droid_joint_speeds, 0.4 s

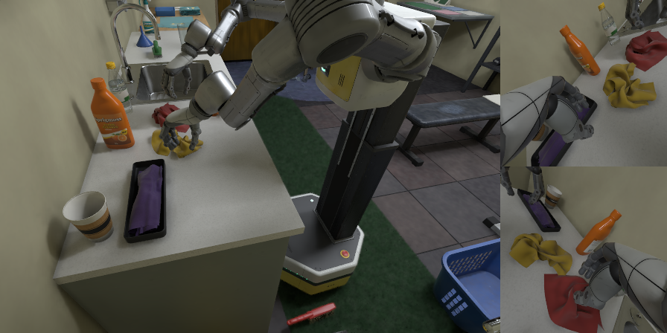R joints 57 76 -68 124 49 -46 50, 629 -254 1044, 8 3 -100, 89 44 8, 35, tips 14 25 134, 25 76 135, 6 77 135, -12 77 131. L joints 105 50 -128 115 22 -31 108, 645 70 1032, 8 -4 -100, -87 48 -8, 36, tips 14 -24 134, 25 -77 136, 7 -77 135, -11 -78 131. Torso joints 792. Base. Camera 641 734 1505, -23 -72 -66, -96 28 3

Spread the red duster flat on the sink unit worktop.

[0.18, 0.16, -0.17, -0.28, 0.91, 0.43, -1.17, 0.66, 0.000, 0.000, 0.000, 0.000, 0.000, 0.000, 0.000, 0.000, 0.000, 0.000, 0.000, 0.000, 0.04, -0.33, 0.03, -0.27, 0.02, 0.36, -0.16, 0.65, 0.000, 0.000, 0.000, 0.000, 0.000, 0.000, 0.000, 0.000, 0.000, 0.000, 0.000, 0.000, 0.001, 0.000, 0.000, 0.000]
